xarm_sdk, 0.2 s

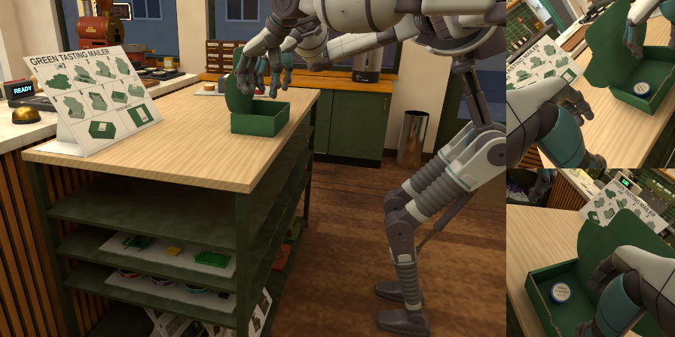R 589 177 1007, 2 1 -100, 86 51 2, 61, tips 21 17 153, 30 99 155, 6 99 154. L 557 459 1048, 0 0 -100, -90 44 0, 64, tips 21 -15 153, 30 -100 154, 5 -100 154. Base. Camera 287 1448 1240, 26 -89 -39, -96 -29 1
right.set_servo_cartesian([588.7, 176.9, 1006.9, 179.0, 0.1, 120.4])
right.set_gripper_position(436)
right.move_thumb(21.4, 17.5, 153.2)
right.move_index(30.0, 98.8, 154.8)
right.move_middle(5.9, 98.9, 154.2)
left.set_servo_cartesian([557.4, 458.9, 1047.6, 179.9, -0.3, -116.1])
left.set_gripper_position(460)
left.move_thumb(21.3, -15.4, 153.2)
left.move_index(30.2, -100.3, 154.3)
left.move_middle(5.4, -100.2, 154.1)
base.move(0.0, 0.0, 0.0)

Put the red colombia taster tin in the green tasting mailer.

right.set_servo_cartesian([585.3, 118.9, 1008.9, 179.5, 0.2, 123.4])
right.move_thumb(21.2, 17.6, 153.2)
right.move_index(30.0, 99.0, 154.8)
left.set_servo_cartesian([557.5, 458.9, 1047.8, 179.8, -0.3, -116.1])
left.set_gripper_position(458)
left.move_thumb(21.5, -15.2, 153.2)
left.move_middle(5.5, -100.2, 154.1)
base.move(0.0, 0.1, 0.0)
